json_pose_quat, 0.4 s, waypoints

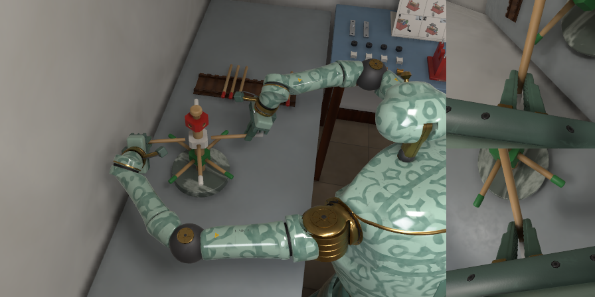R 555 140 187, 17 30 -94, 88 -48 0, 10. L 705 419 185, 66 -56 -49, -44 24 -87, 10. Base. Camera -174 692 1232, 54 -34 -77, -54 -84 -1
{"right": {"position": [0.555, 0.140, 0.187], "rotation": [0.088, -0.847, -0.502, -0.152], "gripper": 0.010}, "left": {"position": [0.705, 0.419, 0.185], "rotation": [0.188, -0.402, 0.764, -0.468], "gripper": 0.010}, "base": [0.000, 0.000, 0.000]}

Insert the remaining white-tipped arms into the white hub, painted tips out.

{"right": {"position": [0.557, 0.145, 0.188], "gripper": 0.000}, "left": {"position": [0.702, 0.414, 0.186], "gripper": 0.000}}
